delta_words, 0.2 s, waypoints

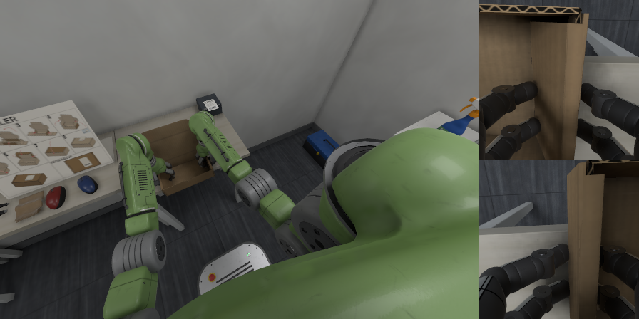R -142 677 445, -2 100 0, -90 -2 -43, 5, tips 18 3 142, 18 24 143, -18 24 144, -18 4 144. L -341 662 347, -4 99 10, -89 1 -45, 33, tips 18 23 147, 18 -26 147, -18 -24 147, -18 20 147. Base. Camera 1472, 0 83 56, 100 0 0

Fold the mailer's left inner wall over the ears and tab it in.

R right 1 down 9 near 1 tipaway 1 tipright 1 close 5t500507496i500488497m500486496r500517489 L left 5 down 1 near 1 tipnear 1 close 8t500492500i500499501m500501500r500491500 B500500500
